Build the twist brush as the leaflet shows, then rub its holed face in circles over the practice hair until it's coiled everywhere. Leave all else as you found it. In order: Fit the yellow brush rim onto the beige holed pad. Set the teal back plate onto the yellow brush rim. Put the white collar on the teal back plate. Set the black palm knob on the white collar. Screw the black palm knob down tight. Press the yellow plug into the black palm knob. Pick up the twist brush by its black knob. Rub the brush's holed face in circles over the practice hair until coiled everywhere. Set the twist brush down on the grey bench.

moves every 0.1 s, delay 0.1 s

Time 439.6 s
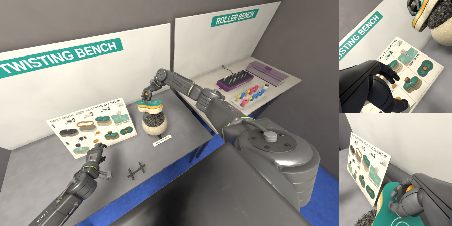C552 R467630374480579442422523558007t514536602i518555603m503557603r489559600l477565592e544585331 L418650299483590540517543411041t512488604i520434606m505433605r492466555l482467550e401602193 E469552

R530496488501497499500
R520491474501497499500m501493499
R506488466501497498500
R487490466500497498500
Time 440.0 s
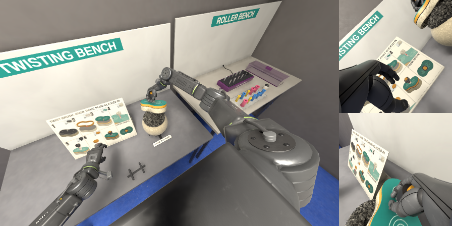C552 R474629372483580443421523557007t514536602i518554603m504557603r489560600l477565592e554586330 L418650299483590540517543411041t512488604i520434606m505433605r492466555l482467550e400601192 E469552

R472495473499497498500
R464503487499496498500m500490497r501495499
R464510502
R475514517499497498500
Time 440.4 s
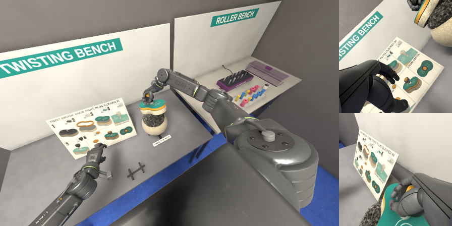C552 R467627366486581443419524554005t514538601i518554603m504556603r489559600l477565592e547586331 L417650299483590540517543411041t512488604i520434606m505433605r492466555l482467550e400602193 E469552

R490515526500497499500
R509511525500497499500
R523506517501497499500
R530499503501497499500e519497503
